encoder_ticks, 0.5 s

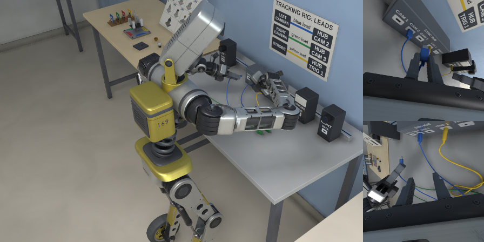R joints 79 22 -90 85 -85 38 41, 516 84 145, 20 73 -65, 33 -68 -66, 39. L joints 8 46 -16 116 -139 43 52, 519 225 120, 80 -37 -46, 0 -78 62, 17. Torso joints 430. Base. Camera -531 -1094 1226, 37 68 -64, 86 -51 -6
2946,2297,1028,3010,1081,2477,2514,39,2144,2569,1867,3367,470,2532,2642,17,430,0,0,2048

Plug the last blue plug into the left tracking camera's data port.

2810,2461,1147,3034,1254,2596,1804,51,2177,2759,1864,3230,630,2471,2434,8,430,0,0,2048
